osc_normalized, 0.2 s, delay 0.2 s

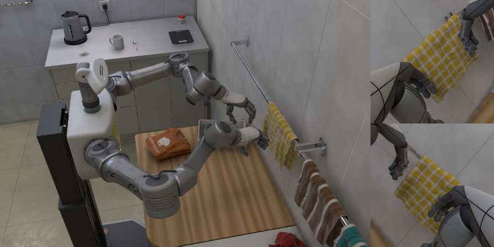R 653 -239 424, 31 9 -95, 91 27 33, 51, tips 13 17 134, 25 84 135, 7 85 135, -11 85 131. L 664 -66 424, 26 -9 -96, -90 34 -27, 51, tips 13 -17 134, 25 -84 136, 7 -85 135, -12 -86 132. Base. Camera 236 -1213 1400, 12 76 -63, 98 -18 -3

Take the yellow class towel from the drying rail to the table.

[0.044, -0.083, 0.189, 0.003, -0.008, -0.068, 0.02, 0.000, 0.000, 0.000, 0.000, 0.000, 0.000, 0.000, 0.000, 0.000, 0.000, 0.000, 0.000, 0.041, -0.052, 0.192, -0.013, -0.013, 0.093, 0.02, 0.000, 0.000, 0.000, 0.000, 0.000, 0.000, 0.000, 0.000, 0.000, 0.000, 0.000, 0.000, 0.000, 0.000, 0.000]
